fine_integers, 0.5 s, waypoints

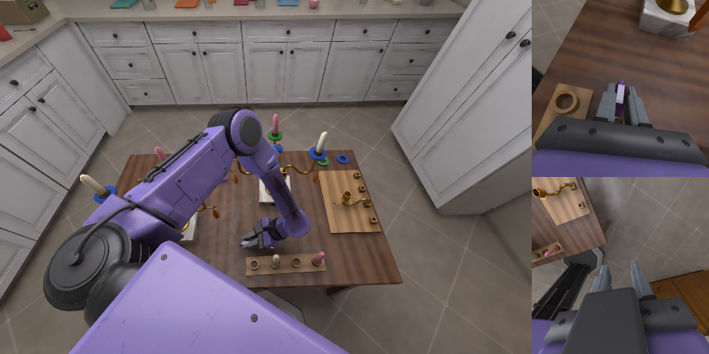R 523 -359 407, 0 0 -100, 39 -92 0, 35. L 285 202 29, -43 62 -66, 82 57 0, 19. Base. Head 29 54. Camera 115 35 745, 51 28 -81, 48 -88 0
52276,-35933,40654,30773,6278,-64,3534,28507,20197,2929,-10877,-20792,-4904,1934,0,0,0,4983,9481

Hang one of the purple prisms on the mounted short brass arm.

52239,-35924,40674,30771,6278,-58,3534,28591,21035,18418,-10865,-20797,-4893,0,1,-1,-2,4966,9479
